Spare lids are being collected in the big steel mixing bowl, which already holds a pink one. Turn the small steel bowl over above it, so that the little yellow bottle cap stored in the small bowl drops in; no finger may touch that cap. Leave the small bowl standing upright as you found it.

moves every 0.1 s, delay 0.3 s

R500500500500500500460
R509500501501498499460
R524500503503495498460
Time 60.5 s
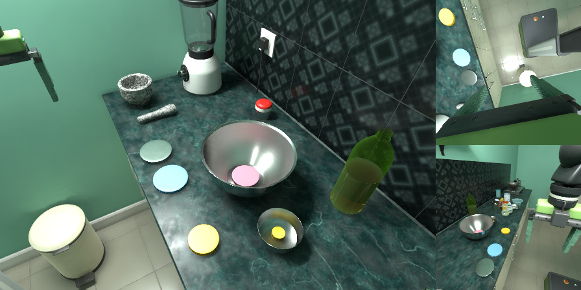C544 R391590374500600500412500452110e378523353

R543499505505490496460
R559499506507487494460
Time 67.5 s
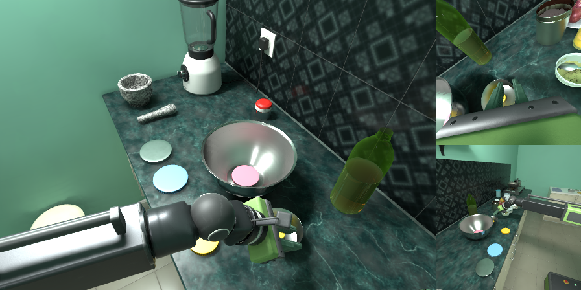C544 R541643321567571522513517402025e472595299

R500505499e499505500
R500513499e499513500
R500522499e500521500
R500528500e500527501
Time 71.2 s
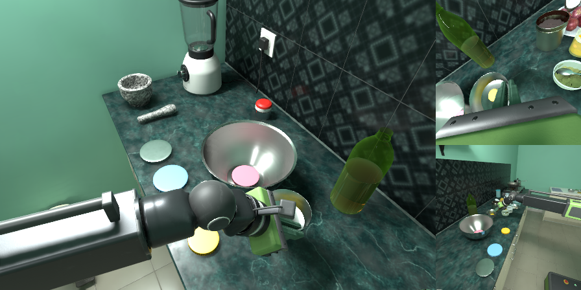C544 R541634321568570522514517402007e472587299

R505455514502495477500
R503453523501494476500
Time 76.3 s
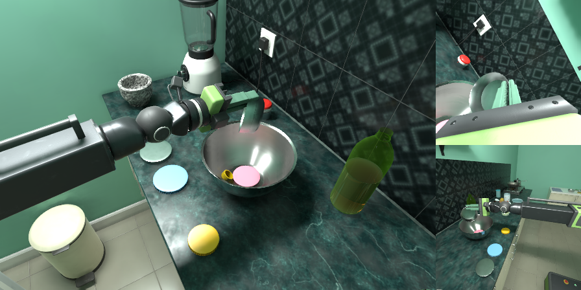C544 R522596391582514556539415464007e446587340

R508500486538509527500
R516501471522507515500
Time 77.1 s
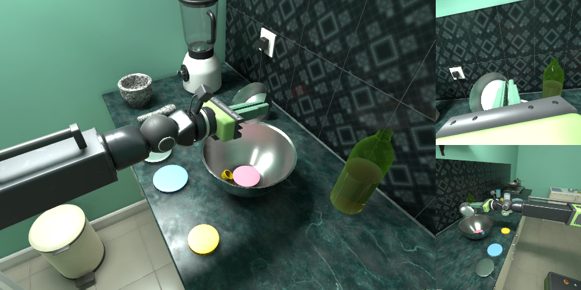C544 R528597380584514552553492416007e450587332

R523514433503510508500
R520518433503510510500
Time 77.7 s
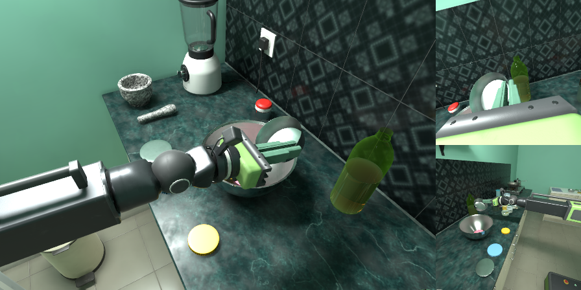C544 R541602345590523538539503408007e459587308

R500545465500508522500
R497547475499507523500
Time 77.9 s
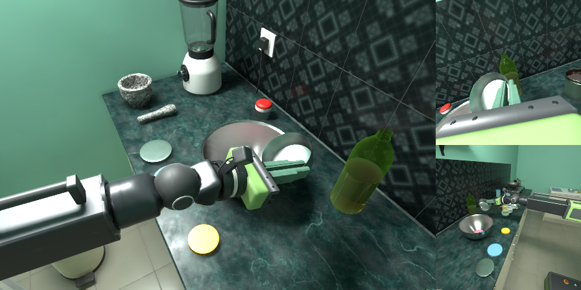C544 R543607335589530534533507406007e461587302

R495546483499506524500
R494544488499505524500
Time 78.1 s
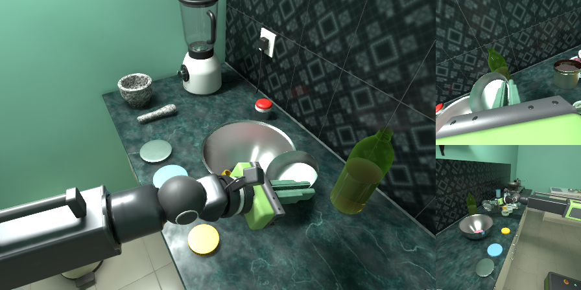C544 R544613327587540530528511405007e463587299

R494538493498504521500
R495531496498503517500
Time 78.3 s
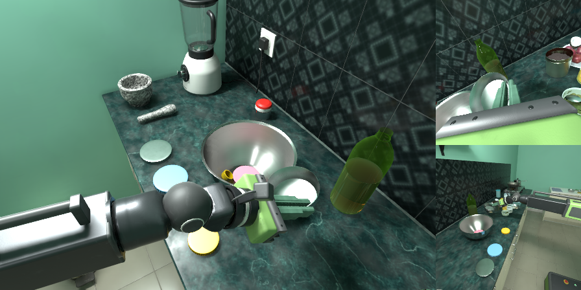C544 R543621323582551526522514404007e465587298

R497520498498502511500
hold
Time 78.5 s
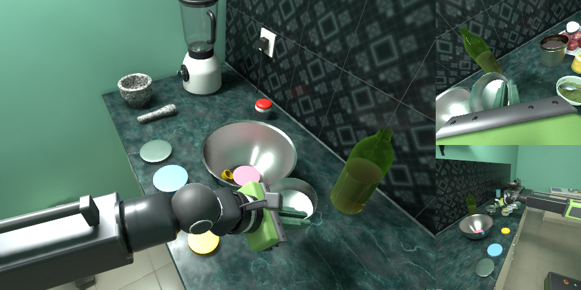C544 R542628321575561524517517403007e469587298

hold
R499501500501500501500
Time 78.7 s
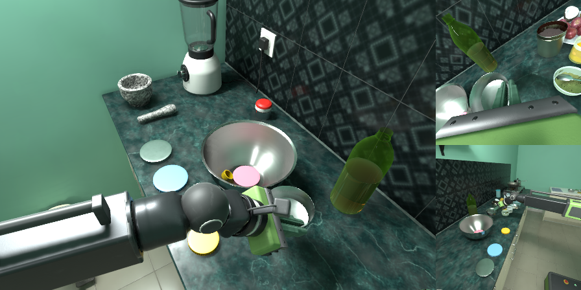C544 R542632321571567522515517403007e470587298

hold
R500500500
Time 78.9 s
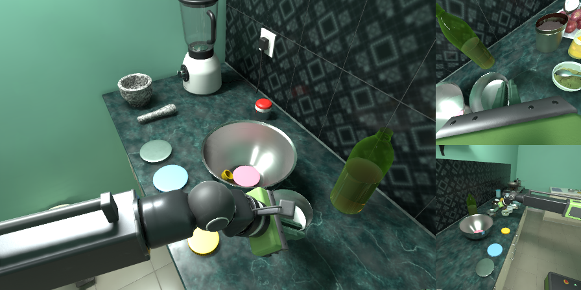C544 R542634321568571521513517402007e472587299

hold
R500502500
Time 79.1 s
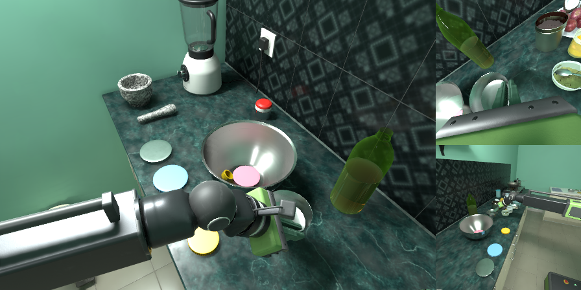C544 R541634321567571521513517402007e472587299

R500508500e500508501
R500517500e500517501
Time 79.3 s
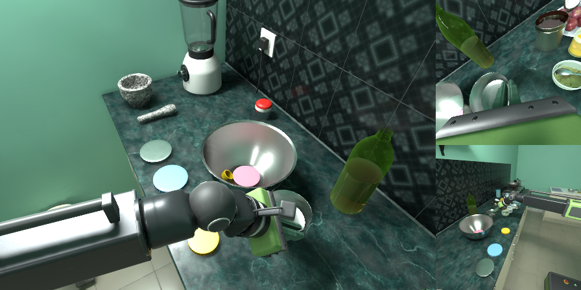C544 R541634321567571522513517402007e472587299

R500526500e501524501
R500533500e503528502
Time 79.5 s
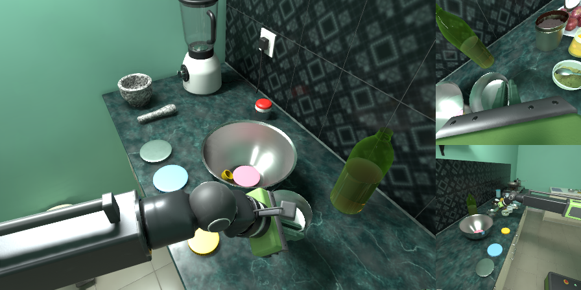C544 R541635321567571522513517402007e473587299

R500536500e504530502
R500535500e503530502
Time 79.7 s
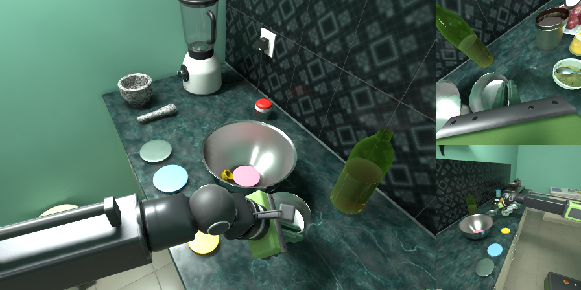C544 R541639321567571522513517402007e473591299

R500533500e501530501
R500528500e498530500
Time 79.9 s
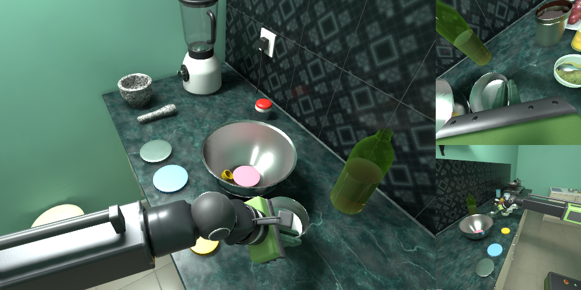C544 R541643321567571521513517402007e473594299

R500520500e497523499
hold
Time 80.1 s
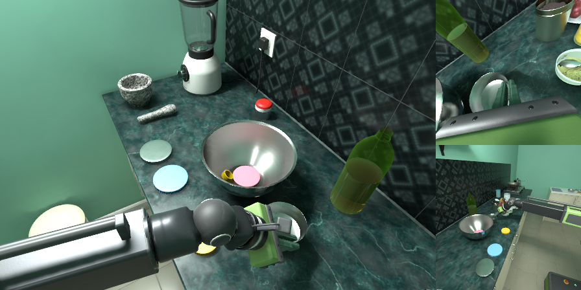C544 R541648321566572521513517402007e473599299

hold
hold
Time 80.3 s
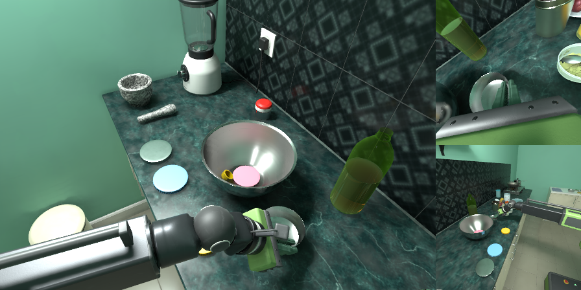C544 R541654321567571521513517402007e473606299

hold
R500500500500500500534
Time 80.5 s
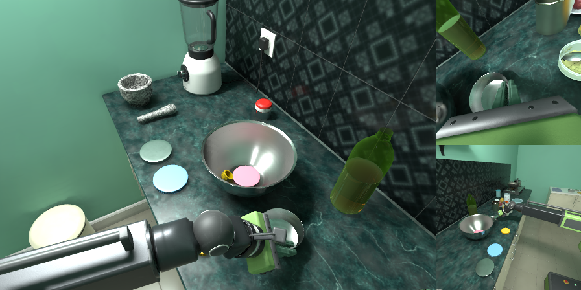C544 R541654321567571522513518402007e473607299

hold
hold
hold
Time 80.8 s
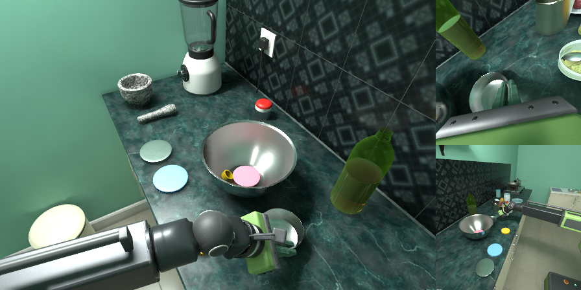C544 R541654321567571522513518402007e472607299

hold
hold
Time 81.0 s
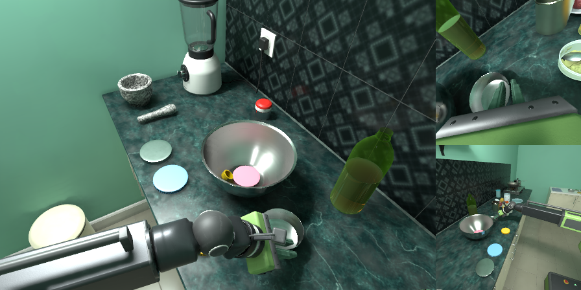C544 R541654321567571522513518402023e472607299

R500498499500500499500
R497492498501500495500
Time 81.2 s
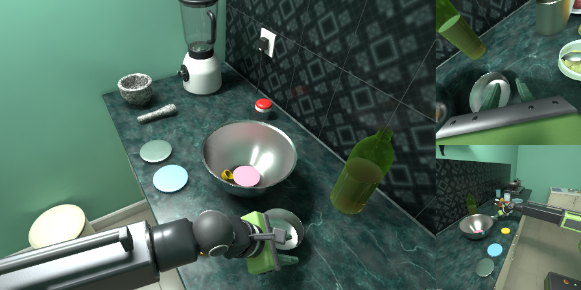C544 R541654321567571522513518402041e472607299

R493483497503500490500
R487471495505500485500
R482461494507500480500
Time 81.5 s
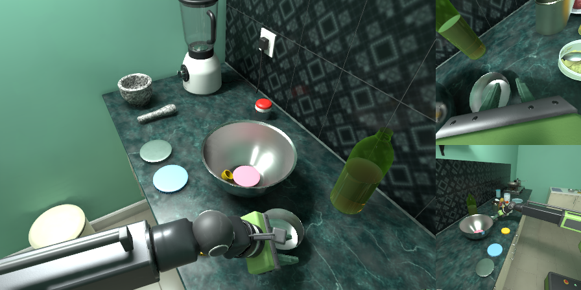C544 R541654321568570522513518402041e472607299

R477453492508500477500
R474450491508500476500
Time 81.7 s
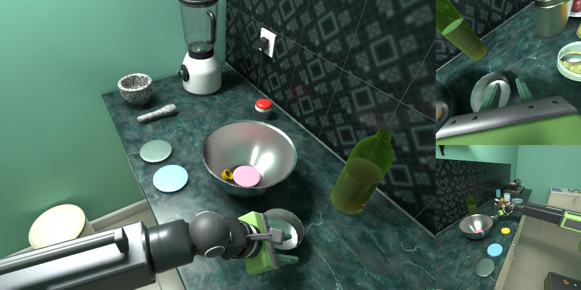C544 R541652320570568522514518403041e470607298

R474453491507500478500
R477459492506500482500
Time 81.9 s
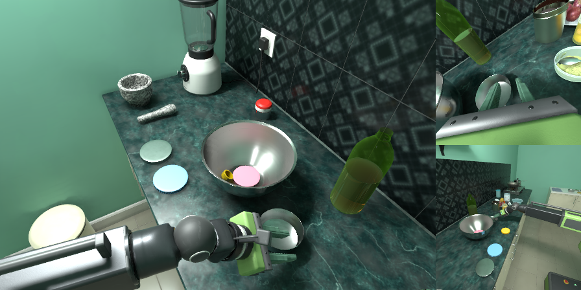C544 R537645319578557525516520403041e459607294

R484472495504500488500
hold
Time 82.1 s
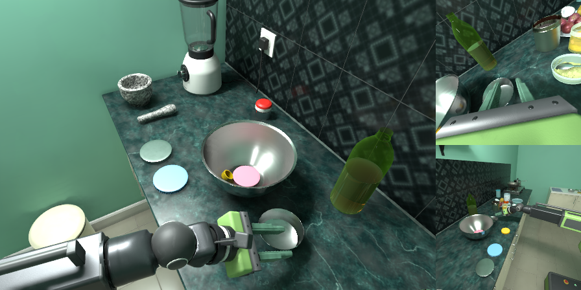C544 R533637318585545527519522404041e450607292

hold
hold
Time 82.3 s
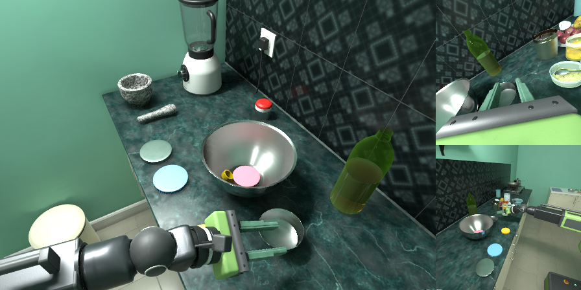C544 R529631317589536529521523405041e445607290

hold
hold
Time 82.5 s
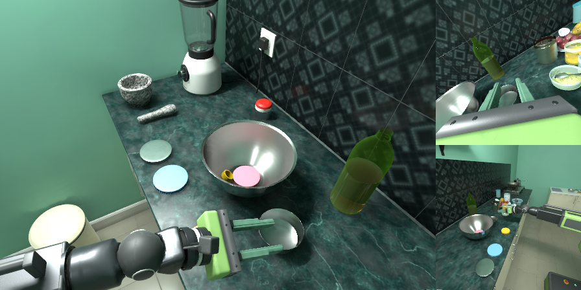C544 R528629316590533529522523405041e443607290

hold
hold
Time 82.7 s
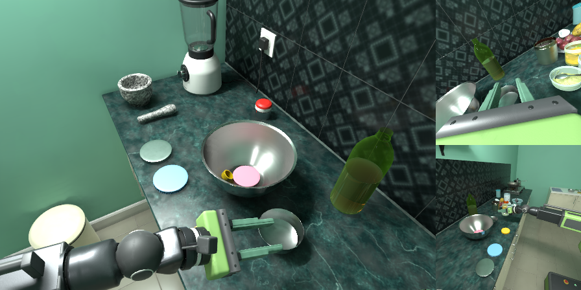C544 R528629316590532529522523405041e443607290

hold
hold
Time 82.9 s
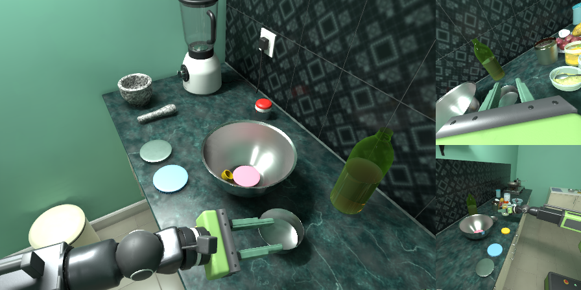C544 R528629316590532529522523405041e443607290

hold
hold
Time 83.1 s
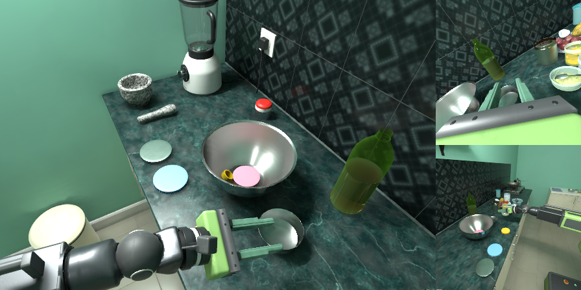C544 R528629316590532529522523405041e443607290

hold
hold
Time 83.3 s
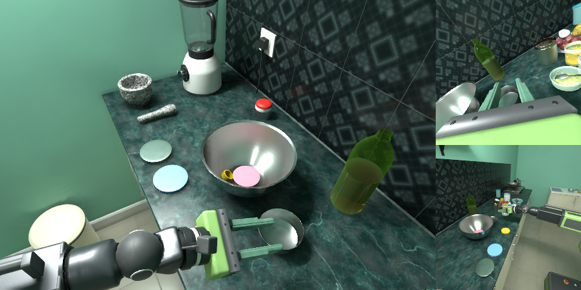C544 R528629316590532529522523405041e443607290

done
